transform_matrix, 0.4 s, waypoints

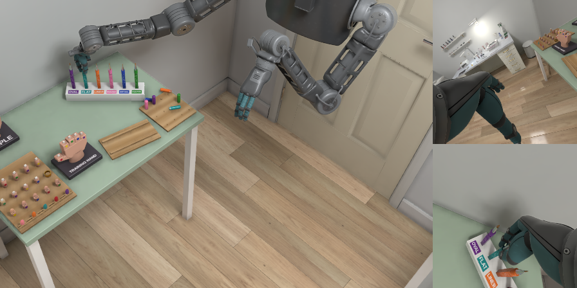R 500 -688 890, 5 10 -99, -42 -90 -11, 6, tips 15 37 124, 24 58 126, 6 57 125, -10 42 57. L 460 -3 1068, 0 0 -100, -100 0 0, 96, tips 15 12 123, 21 -106 124, 4 -106 125, -13 -107 122. Base. Camera 1612 474 2301, -58 -29 -76, -52 85 7
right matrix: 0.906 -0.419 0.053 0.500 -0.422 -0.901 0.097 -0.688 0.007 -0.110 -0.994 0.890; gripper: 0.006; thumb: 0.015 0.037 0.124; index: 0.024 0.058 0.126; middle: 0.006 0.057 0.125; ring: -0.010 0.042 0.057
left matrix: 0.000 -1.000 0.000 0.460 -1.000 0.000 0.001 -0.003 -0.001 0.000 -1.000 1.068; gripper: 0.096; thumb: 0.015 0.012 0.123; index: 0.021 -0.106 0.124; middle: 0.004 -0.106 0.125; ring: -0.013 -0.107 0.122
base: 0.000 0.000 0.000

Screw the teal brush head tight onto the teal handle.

right matrix: 0.567 -0.819 0.088 0.500 -0.823 -0.564 0.058 -0.687 0.002 -0.105 -0.994 0.890; gripper: 0.000; thumb: 0.017 0.046 0.120; index: 0.022 0.052 0.124; middle: 0.006 0.054 0.124; ring: -0.010 0.041 0.057
left matrix: 0.000 -1.000 -0.001 0.460 -1.000 0.000 0.000 -0.003 0.000 0.001 -1.000 1.068
